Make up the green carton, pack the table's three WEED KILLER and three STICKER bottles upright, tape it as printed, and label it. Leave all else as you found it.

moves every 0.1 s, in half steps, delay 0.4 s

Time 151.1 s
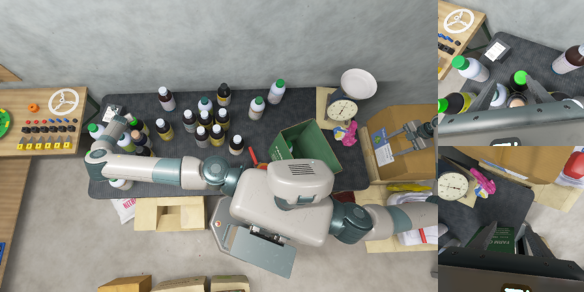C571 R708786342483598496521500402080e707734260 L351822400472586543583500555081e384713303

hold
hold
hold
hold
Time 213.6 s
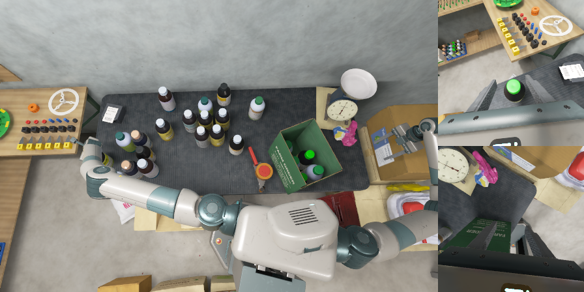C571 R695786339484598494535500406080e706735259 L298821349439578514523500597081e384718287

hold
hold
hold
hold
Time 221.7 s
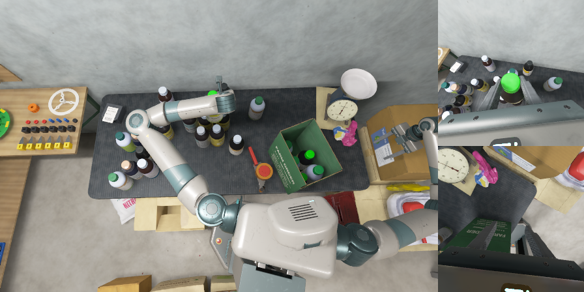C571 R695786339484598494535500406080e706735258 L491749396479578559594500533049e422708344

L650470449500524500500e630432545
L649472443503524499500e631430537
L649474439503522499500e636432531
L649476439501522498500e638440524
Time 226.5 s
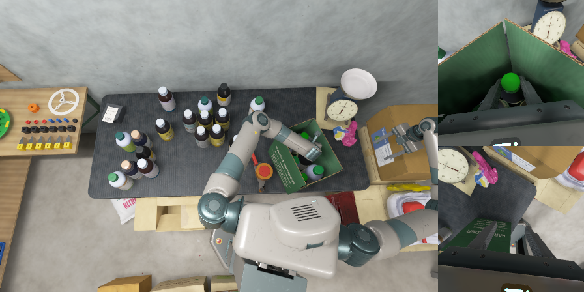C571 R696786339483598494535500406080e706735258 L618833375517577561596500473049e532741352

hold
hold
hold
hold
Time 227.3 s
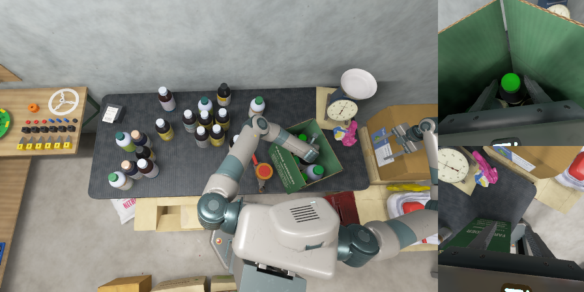C571 R695786338483598494535500406080e706735259 L617837375517577562596500474073e533745351

L499416490e495440520
L500374488e493412528
L500354488e488402530
L497350489e488404525
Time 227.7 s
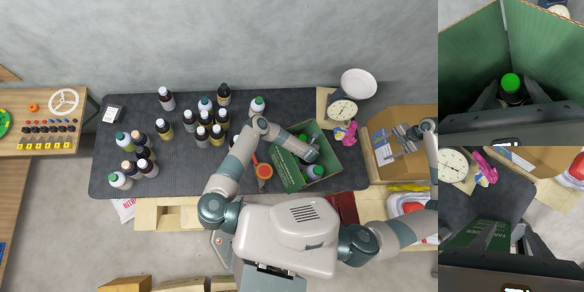C571 R696786338483598494535500406080e706735259 L617837375517577561596500474073e533744351

R490496494 L495348488e485402523
R457500483 L492352489501502498500e482404520
R419506468 L489360487499506502500e479406518
R387508455 L477386487491518511500e469412519
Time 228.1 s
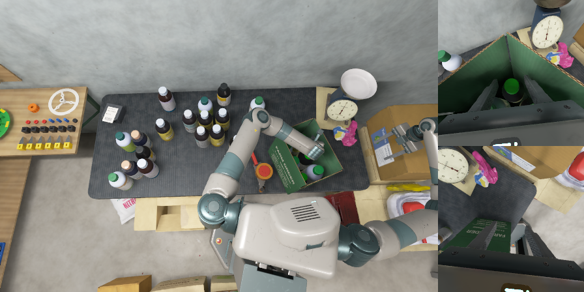C571 R696786338483598494535500406080e706735258 L618817374517578561596501473074e532730355

R373510448 L462420486484530521540
R368508445 L451456484478542527540
R364510444 L442482486474550529540
R364510444 L442494486473554528522
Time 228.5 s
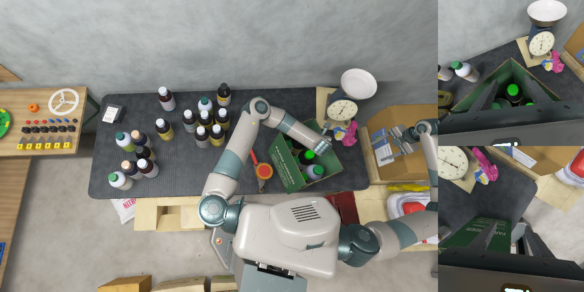C571 R687787335484598494535500406080e707736256 L617796372518578560595501470074e528716359

R364510444 L442498486471556527500
R367510444499498502500 L443500484472558526500
R367514444 L441500483472558521500e435484514
R375524449 L441498483471560518500e436488512
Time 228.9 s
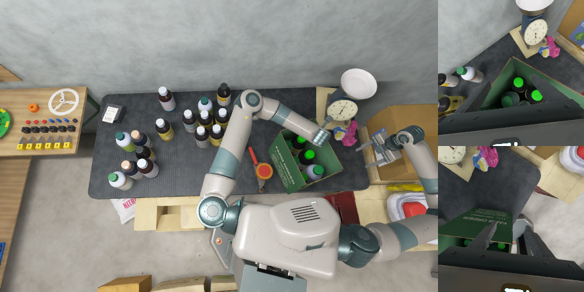C571 R667789327484599494535500406080e707737253 L609791370518587545585509448128e518707362

R388538454 L440500485473560515500
R420560467 L442512486473558512500
R451574484 L448530487476552510500
R468564516 L463556488483538506500
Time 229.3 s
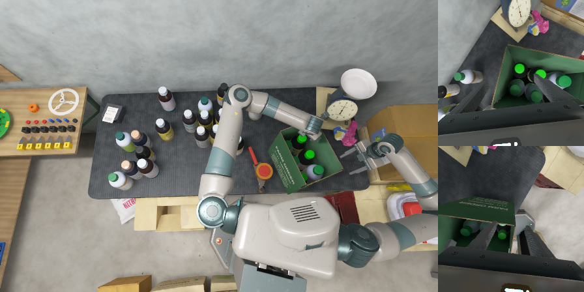C571 R647791319484599494535500406080e705741255 L600791368518595526563509423128e507704365

R472542551 L480574487
R467528571 L502566464
R466524582 L515544440e534524496
R466534582 L525528418
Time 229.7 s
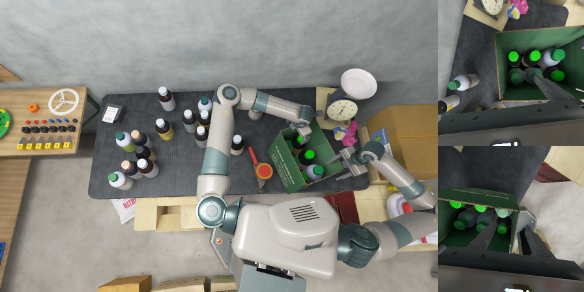C571 R637801316484598494535500406080e703747256 L592795366517598508539501408128e499707366

R468544578 L529526406
R470558570 L531536407
R475572562 L529552411
R480582548 L524568420497500501500
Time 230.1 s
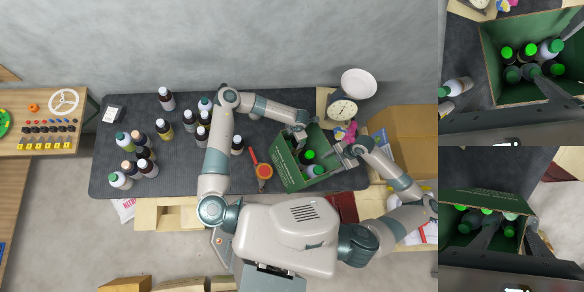C571 R633806327484598493536499407081e697754267 L594804360517598506535500406128e502712366

R485578535 L520580431
R491522529503500502500 L515590444
R496454528502500505500 L511594460e527570485
R499394531501500507500 L506572473e518550489
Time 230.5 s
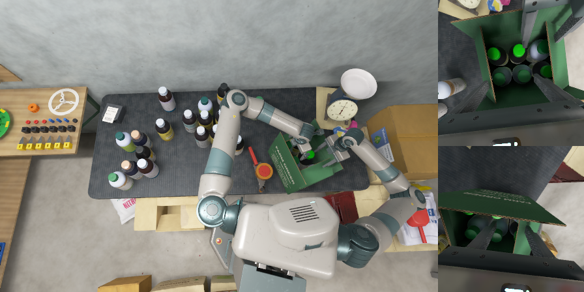C571 R629816337484598492536498407081e691760275 L599810347516598507535501406128e510717364

R501366531500500509500 L500544484e508532493
R515362534498500508500
R534374537498500508500e516420537
R568406547e521420523
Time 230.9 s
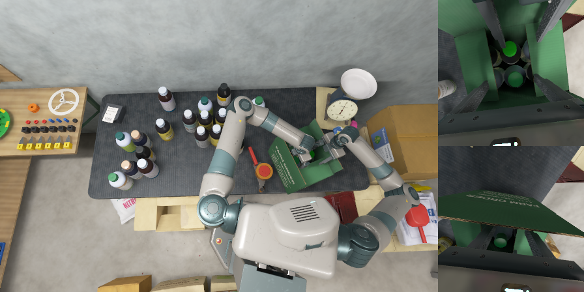C571 R628815342482598493535500407080e689760278 L601823340516599506535500406128e515726362

R592444553
R592488549
R574526539
R530552519
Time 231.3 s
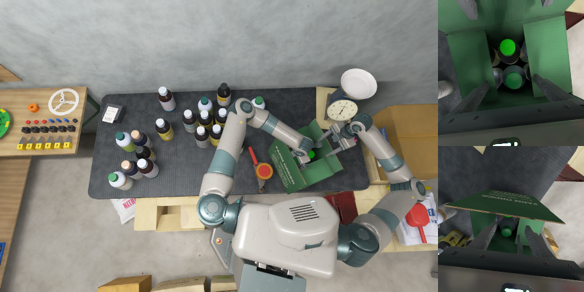C571 R633795348478597492536500407080e691749283 L601825340516598507535500406128e516727362

R488564498
R444552480
R419536468
R406528463
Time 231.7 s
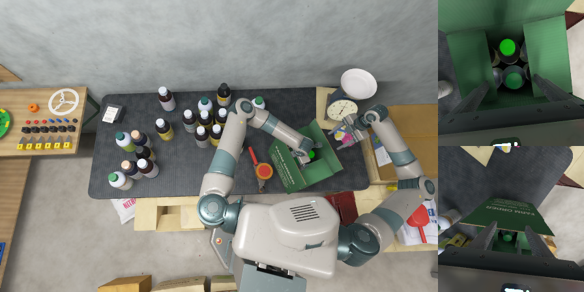C571 R645796355477597491535500406080e693746283 L601825340516598507535501406128e516727362

R402532461
R404548462
R412562465 L497496494
R425576470 L497458489499500497500
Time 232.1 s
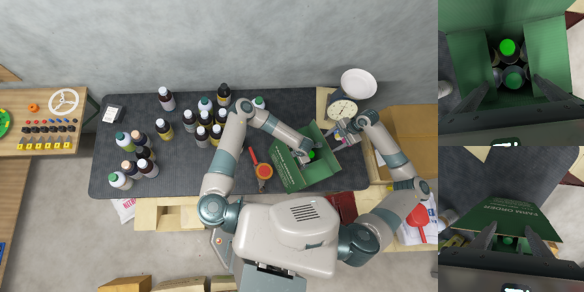C571 R637804352478597492535500406080e691750283 L601825340516598506535500406128e516727362

R440582476 L494414483499500493500
R457578483 L491376479500500491500e473424515
R470564488 L487358479503500490500
R482544492 L474360476502500492500
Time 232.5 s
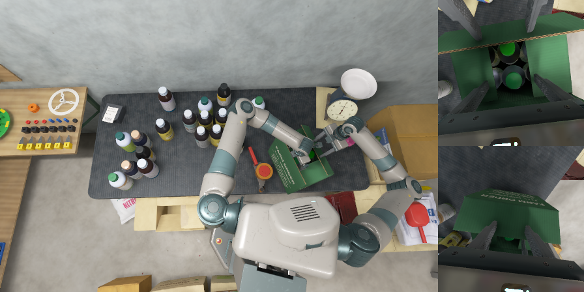C571 R624812347478597492535500406080e687757284 L601824339516598506535500406128e516727362

L457370474502500492500
L424404471
L396442469
L390488471e414488511
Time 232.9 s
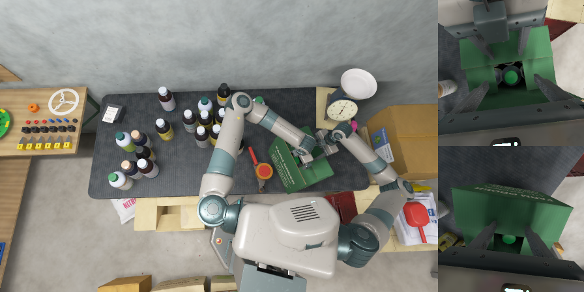C571 R619822345478597492536500407080e685762283 L600805336521597507535500406128e511715364

L408524476
L455552491
L503566504
L548556517
